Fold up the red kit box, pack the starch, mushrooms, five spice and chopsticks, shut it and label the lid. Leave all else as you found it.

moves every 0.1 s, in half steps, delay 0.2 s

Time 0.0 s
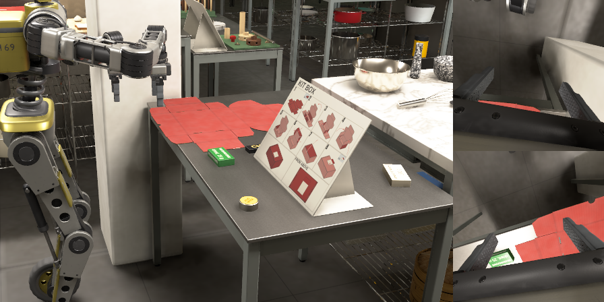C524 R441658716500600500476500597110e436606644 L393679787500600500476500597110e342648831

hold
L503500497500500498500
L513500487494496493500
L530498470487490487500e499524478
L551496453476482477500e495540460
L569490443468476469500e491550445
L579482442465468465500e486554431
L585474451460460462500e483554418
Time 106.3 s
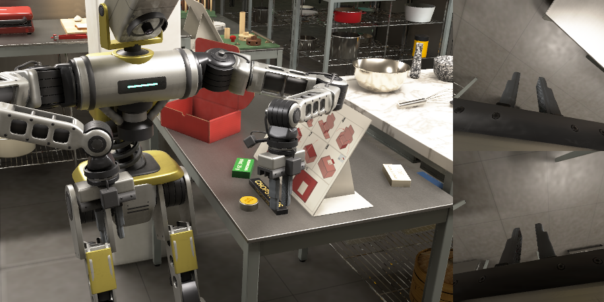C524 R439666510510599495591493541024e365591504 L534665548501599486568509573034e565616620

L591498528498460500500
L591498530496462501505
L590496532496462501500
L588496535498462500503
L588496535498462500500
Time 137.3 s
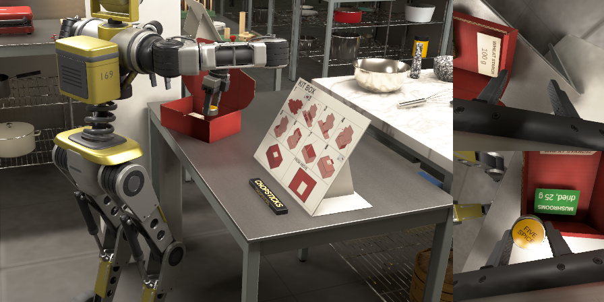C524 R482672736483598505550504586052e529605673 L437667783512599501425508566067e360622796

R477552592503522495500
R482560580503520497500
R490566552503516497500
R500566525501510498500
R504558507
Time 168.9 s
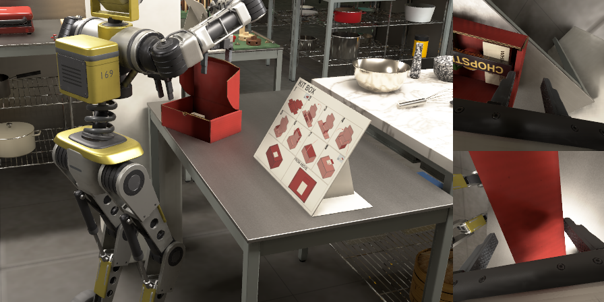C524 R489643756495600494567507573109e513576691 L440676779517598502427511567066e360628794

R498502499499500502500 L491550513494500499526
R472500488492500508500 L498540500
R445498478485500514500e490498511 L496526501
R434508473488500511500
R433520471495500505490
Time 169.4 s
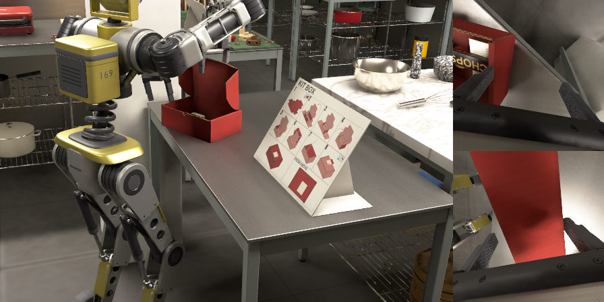C524 R483643753489599489567515573110e513576693 L437681783522597493428521566110e353628792

R438534465497500503500
R449542467495500503479
R473540482503500497500
R496534499516500488484
R506528509521498483500
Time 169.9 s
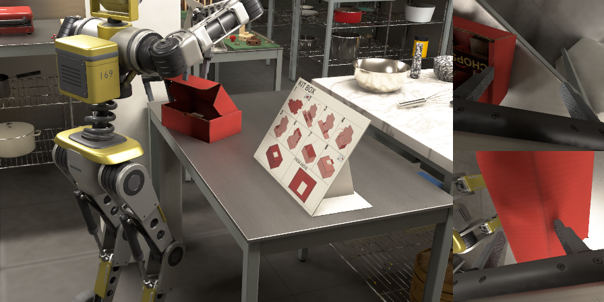C524 R469652746490599489567515572068e512576694 L437681783523597492429522566110e353628792

R508528508521500483500
R506528507520500481500
R505528505522500480500e479474505
R503526503522500480500
R505526503520500481494
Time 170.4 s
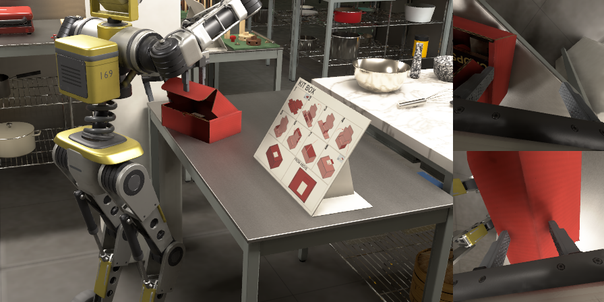C524 R470658747506600507567491573065e509571694 L437681783523597492428522566110e353628792

R506524507520500481500
R508524508522500480490
R509524510520500481500
R509526510518500481497
R503532503515500486500
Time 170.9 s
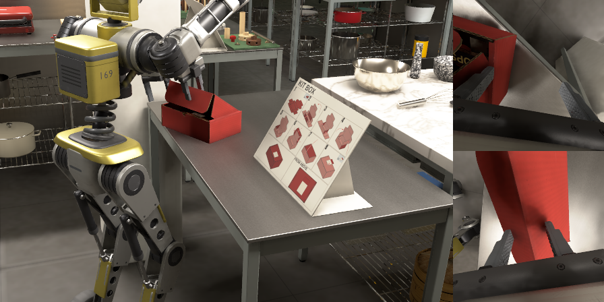C524 R471664747523594525564466569054e502567698 L437681783523597492428522566110e353628792

R495536497512500491500
R495524497
hold
R500504502
hold
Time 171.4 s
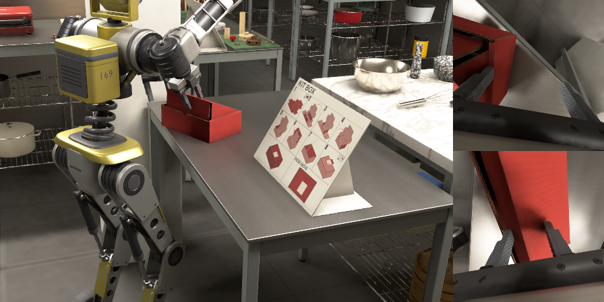C524 R471670747530589534561455565052e498569703 L437681783523597492428522566110e353628792

R500504502500498500519
R497506497495500505500
R489510486486502511525e507502496
R482514477479502517500e511504495
R478512476478502520513
R478514476478502520500
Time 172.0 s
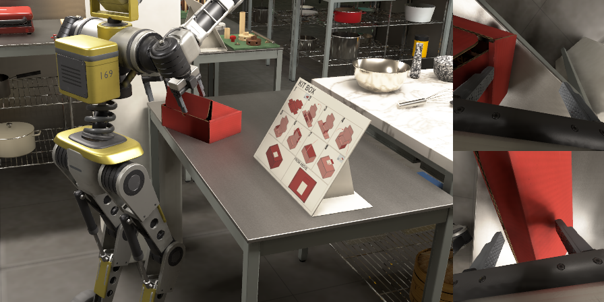C524 R469671745526592528563462567090e499570702 L437681783523597492428522566110e353628792

R480516478478500520506
R483514481478500520500
R486514485478500522500
R491522490480500519500
R494530493483500516500
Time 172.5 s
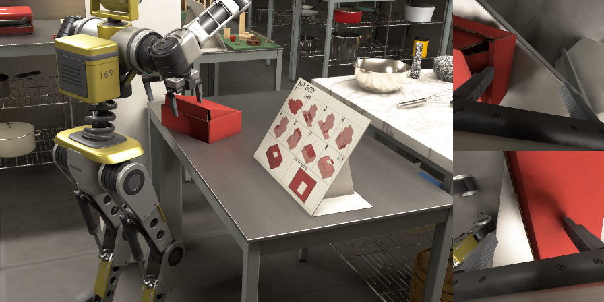C524 R464674739507599508569489572109e505575701 L437681783523597492428522566110e353628792

R497528497488500511500
hold
hold
R502498500 L496518501506498509497
R515470492 L498494500505492511500
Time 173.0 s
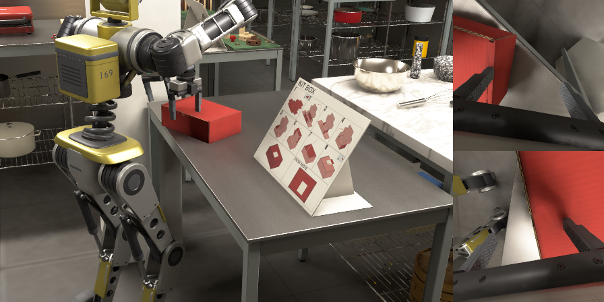C524 R463679738500600500569500573109e508581701 L437681783523597492428522566110e353628792

R533442484500502500490 L504470499505486513488
R560444475 L513462495503476512500
R583464470502500500483e543476422 L517472492500468510478
R599478474510504491500e543480414 L521484493498464511500
R605482483521508485491e548500406 L521486493496464511490
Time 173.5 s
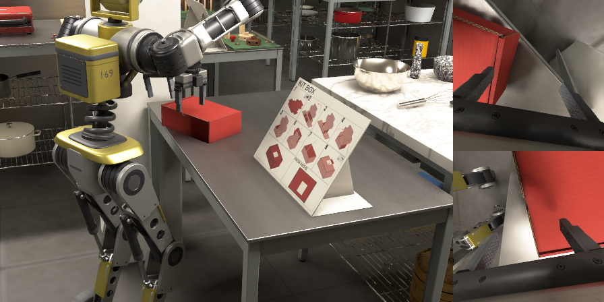C524 R472669734499600501569500572090e515575687 L439676782517598495419517556092e359627794

R608486487524510480500e553526403 L521486493496464509500
R609488491526512479491e547540405 L521486493496464509491
R610492495524516478500e539548413 L521486493496464509500
R610496496521518476491e529548423 L519486491496464509490
R612502496519518477500e520542436 L519488491496464509500
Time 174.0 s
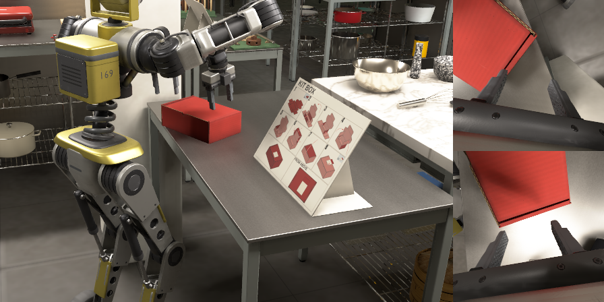C524 R503665730517596521574473562072e527581662 L445671780508600496403509522069e370628795

R610506495519520477491e514546445 L520488491496464509490
R609510493517522475500e510544456 L520488491498466509500
R607516491514522474492e508542465 L520488491498466509490
R604520490512522474500e505534478 L521486493496464507500
R600526487512524474492e504528491 L520486491496464507491e531482503
